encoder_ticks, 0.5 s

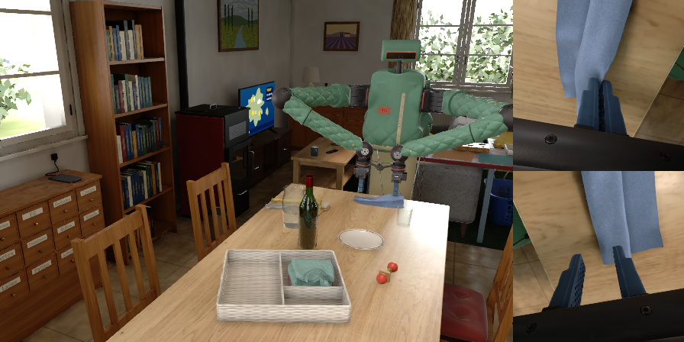R joints 97 33 -127 132 67 -63 11, 506 -76 54, 5 0 -100, 100 4 5, 33. L joints 93 38 -122 131 69 -66 10, 515 98 57, 2 0 -100, -100 -4 -2, 3. Torso joints 700. Base. Camera 2655 321 811, -87 -40 -30, -42 91 0
3147,2419,607,3545,2811,1334,2176,33,3112,2477,654,3539,2833,1299,2162,3,700,0,0,2048

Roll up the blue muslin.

3111,2405,600,3510,2783,1345,2175,33,3111,2477,654,3539,2832,1299,2163,4,700,0,0,2048
